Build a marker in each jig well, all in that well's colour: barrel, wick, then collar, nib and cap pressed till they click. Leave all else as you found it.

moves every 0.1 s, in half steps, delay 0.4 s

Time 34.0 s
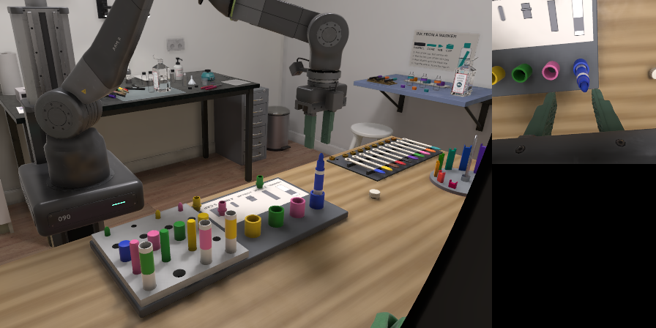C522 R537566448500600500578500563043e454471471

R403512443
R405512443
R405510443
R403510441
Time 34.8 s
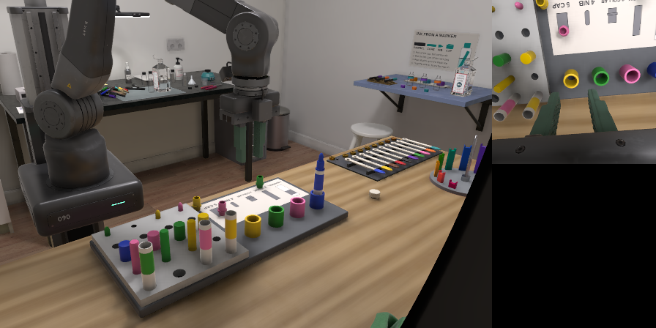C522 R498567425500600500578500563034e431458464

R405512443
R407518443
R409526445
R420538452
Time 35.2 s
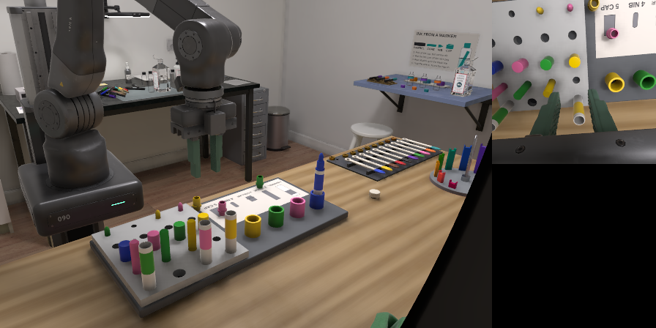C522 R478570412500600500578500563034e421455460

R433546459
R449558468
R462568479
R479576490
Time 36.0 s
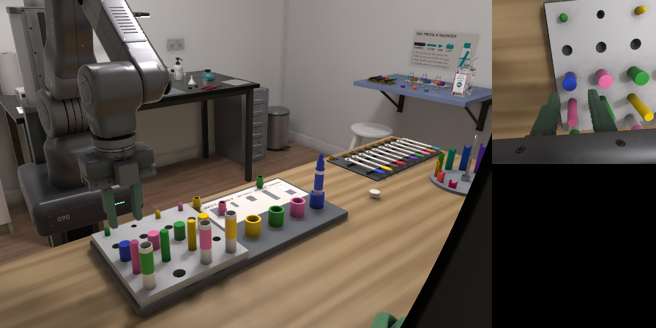C522 R447585393500600500578499563034e418458446

hold
hold
hold
hold
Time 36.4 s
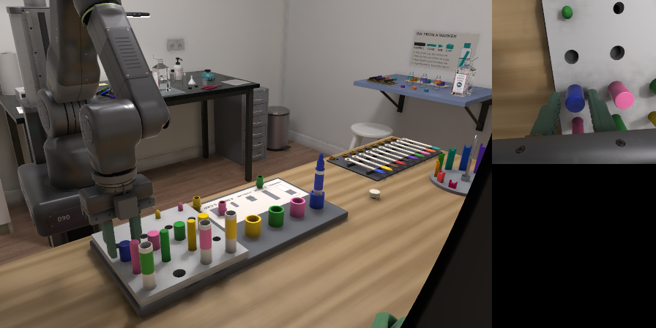C522 R445600392500600500578500563034e426463438

hold
R502498502
hold
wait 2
R498500500500500500478
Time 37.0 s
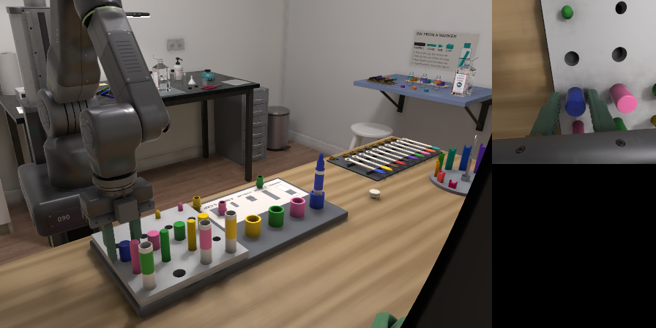C522 R445601392500600500578500563034e426464437

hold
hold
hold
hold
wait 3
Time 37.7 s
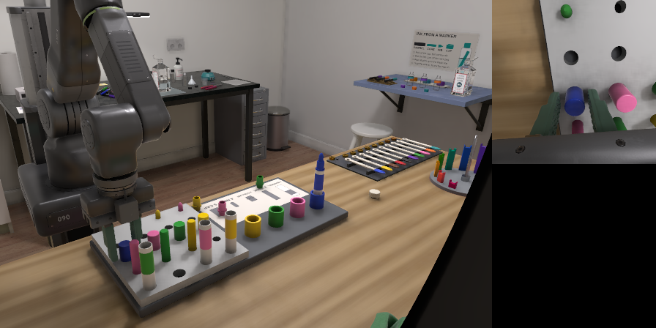C522 R445601392500600500578500563027e426464437

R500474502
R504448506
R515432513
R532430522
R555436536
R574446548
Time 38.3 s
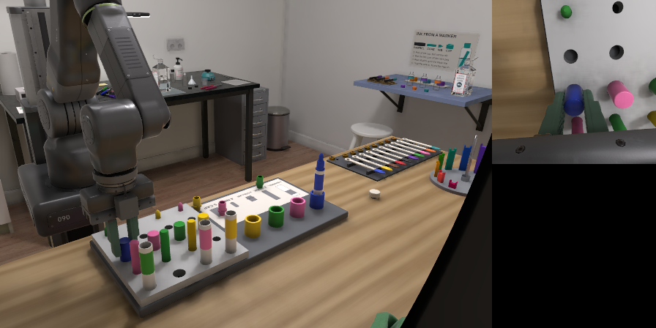C522 R446597392500600500578500563021e425463438

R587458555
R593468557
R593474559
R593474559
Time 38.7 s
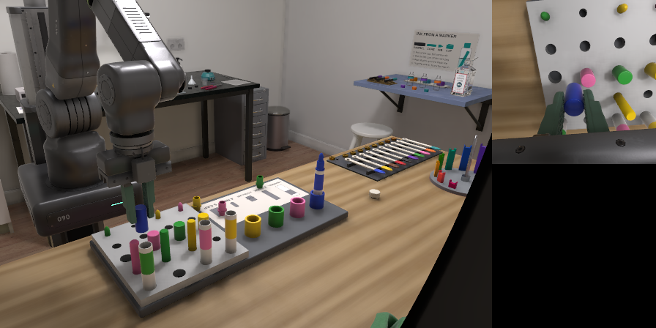C522 R455584398500600500578500563022e420457449

R595474559
R595474559
R593474559
R591472559
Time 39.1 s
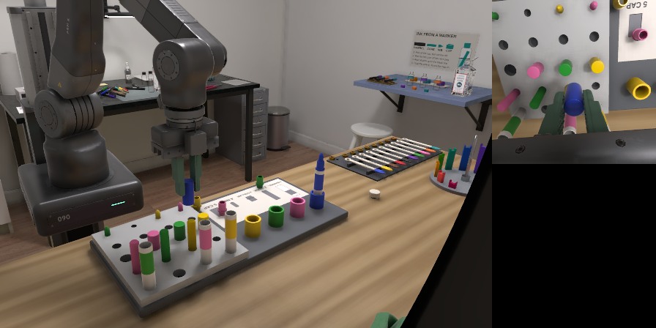C522 R472577409500600500578501563021e423457457

R593472559
R593472559
R593474557
R591474557
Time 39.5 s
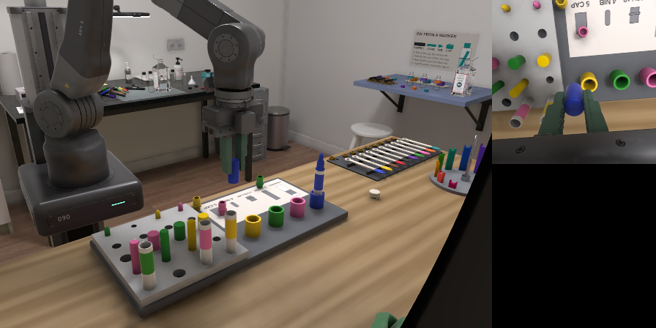C522 R495571423500600500578501563021e430458462

R591472559
R591474557
R586480553
R576492548
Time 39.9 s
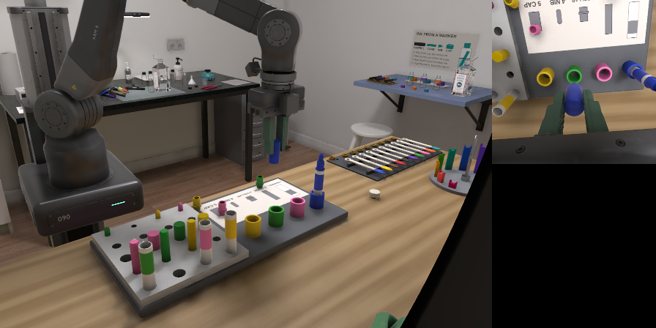C522 R513566434500600500578501563021e439462466

R551512534
R527526518
R509520507
R500506502
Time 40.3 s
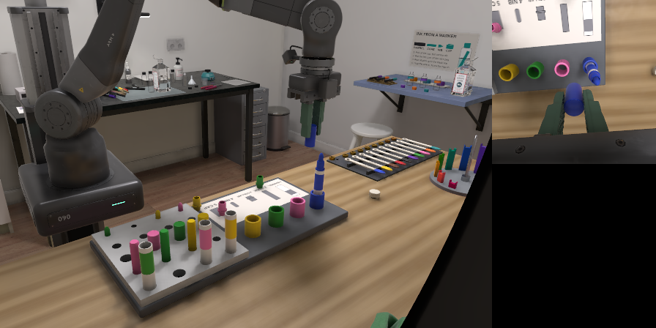C522 R536561447500600500578500563021e451468471

hold
hold
hold
hold
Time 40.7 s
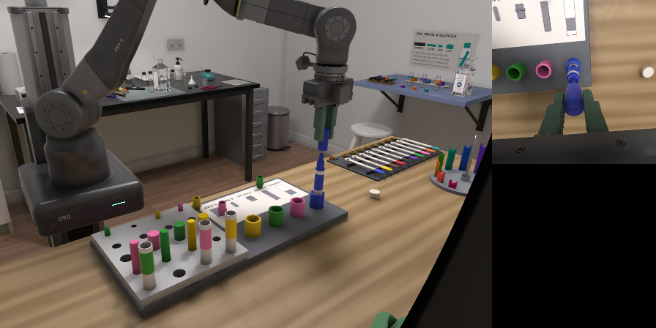C522 R541565451500600500578500563021e457473473

R496498500
R494498498
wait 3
R498512502
R498524502
R498530500
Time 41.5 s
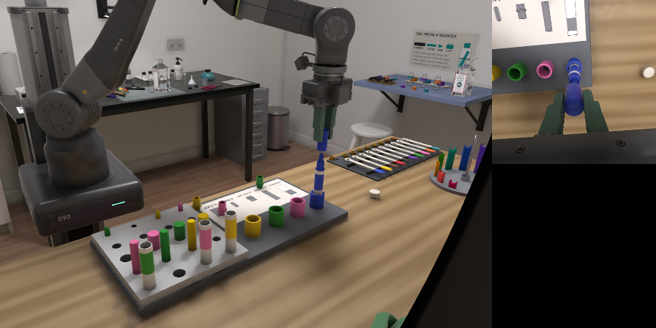C522 R541565451500600500578500563021e457473472

R496526500
R496522500
R498518500
R498518500
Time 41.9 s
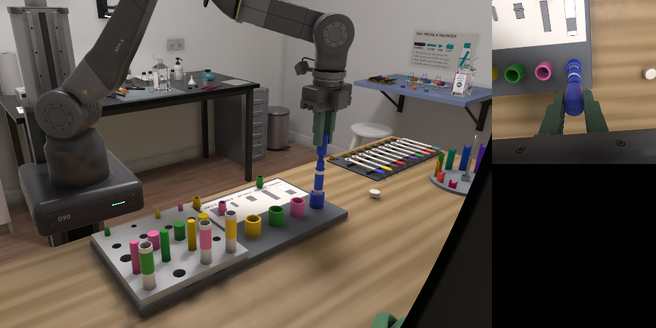C522 R541568451500600500578500563021e458474473

R498520500
R496520500
R496518500
R496520500
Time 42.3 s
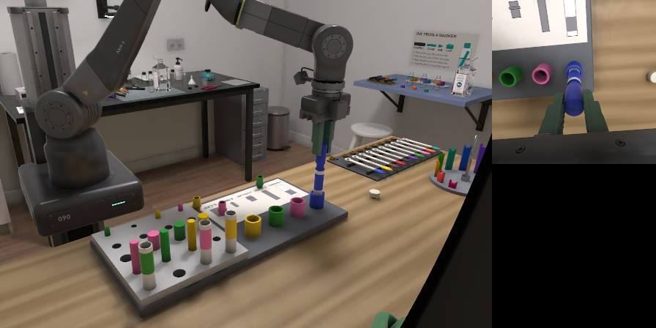C522 R541574451500600500578500563021e460475472

R498526500
R498532500
R496538500
hold
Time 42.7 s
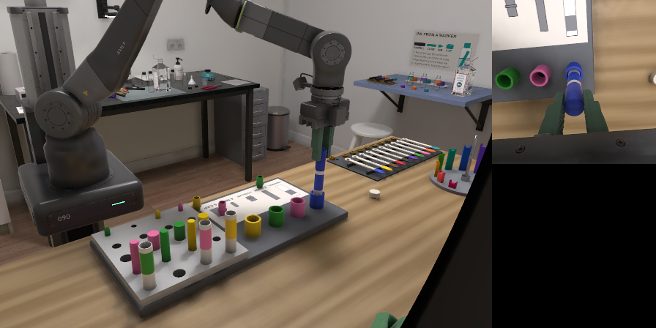C522 R541576451501600500578500563021e461476472

R496538500
hold
hold
R496518500
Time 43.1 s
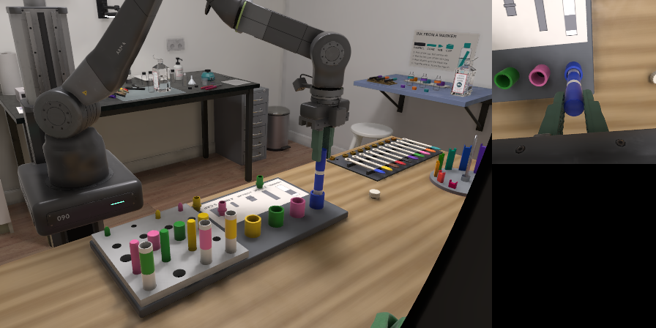C522 R541577451501600500578499563021e461476472

R496500500500500504533
R496498500
R496498500
hold
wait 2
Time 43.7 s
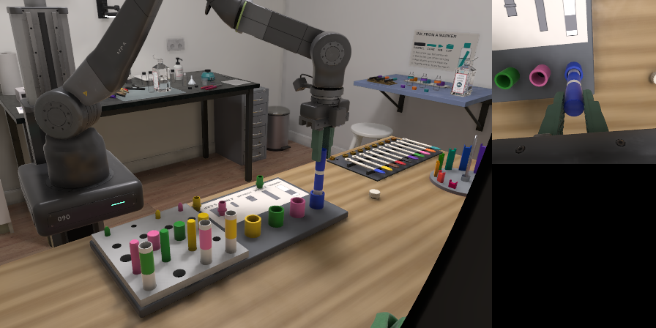C522 R541576451501600500578500563021e461476472

hold
hold
R498474500
R496448498500500498479
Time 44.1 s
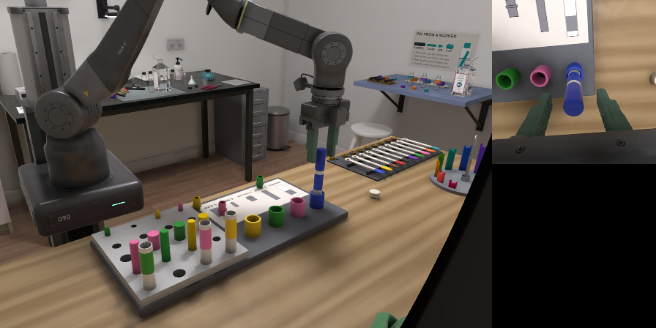C522 R541576451500600500578501563054e461476472

R489430493
R481426483
R467436468
R452452456
R437468439
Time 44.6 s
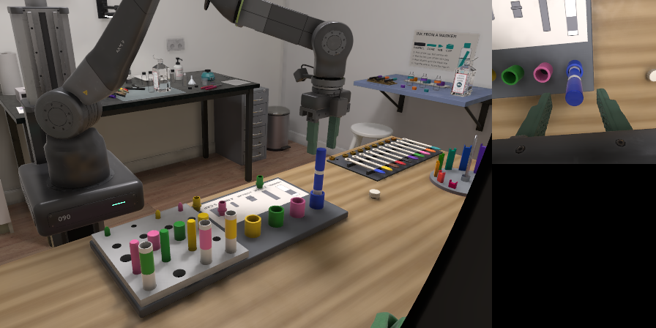C522 R541569451500600500578500563054e459474472

R426482427
R420496422
R420506422
R420510420
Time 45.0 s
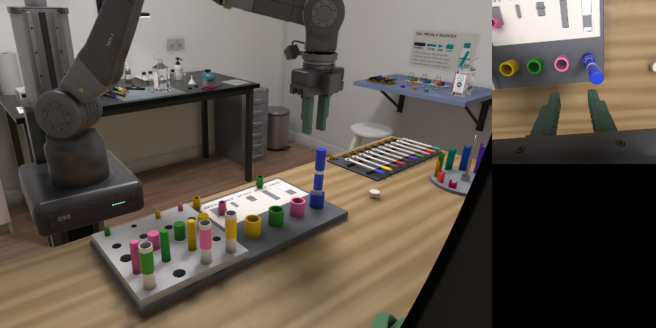C522 R533557443500600500578500563033e451468470

R418510420
R418510420
R418512420
R420518420500500502500
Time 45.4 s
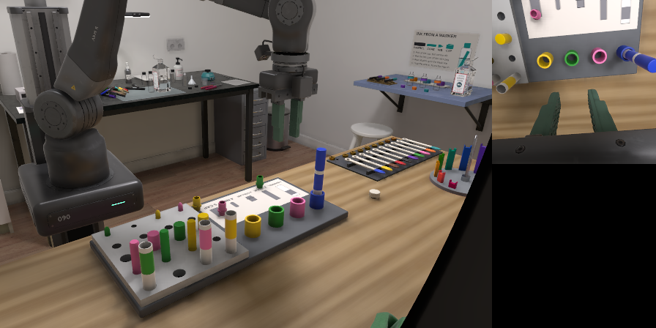C522 R516557426501600500578500563033e440463464

R422522424
R428534431
R439544441
R454558455
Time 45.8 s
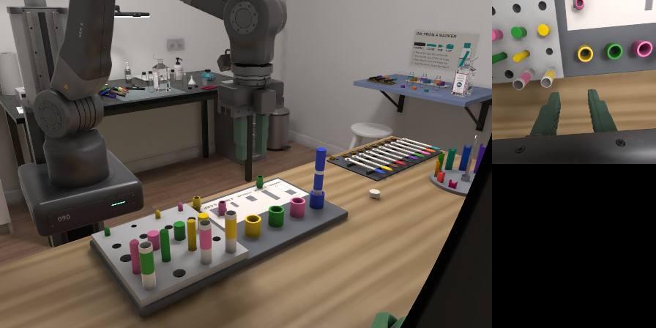C522 R499560409500600500578500563033e432460458

R467568468
R481576483
R490578495
R496562500
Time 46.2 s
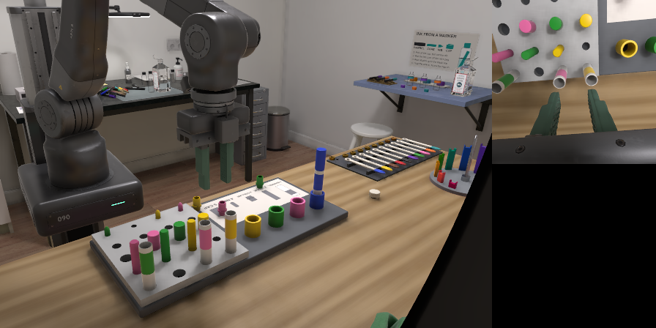C522 R485568394500600500578500563033e430460451

R498542500
R498520500
hold
hold
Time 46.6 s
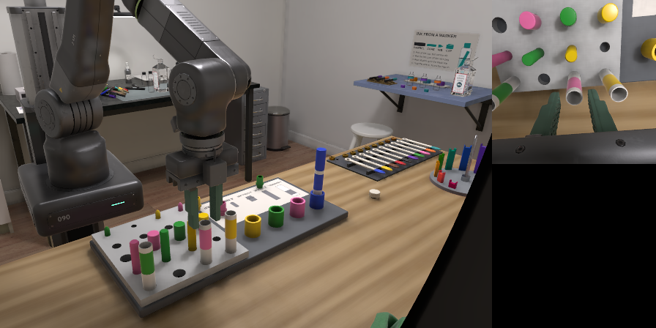C522 R481585391499600500578500563033e435465444

hold
hold
hold
R500498502
hold
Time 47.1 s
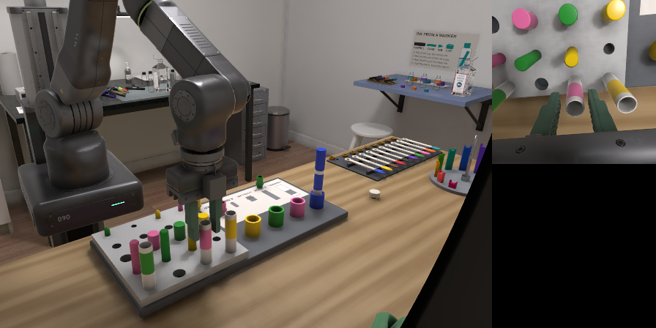C522 R481589391500600500578500563033e438467442

hold
hold
R498498502500500500485
hold
hold
R498500500
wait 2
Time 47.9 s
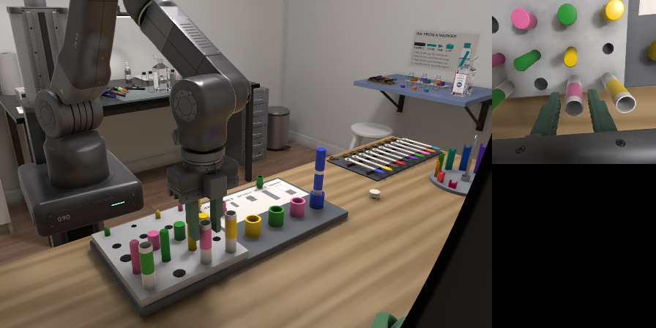C522 R482589391500600500578500563033e438467443

R498500500500500498497
hold
R498500500500500500497
hold
hold
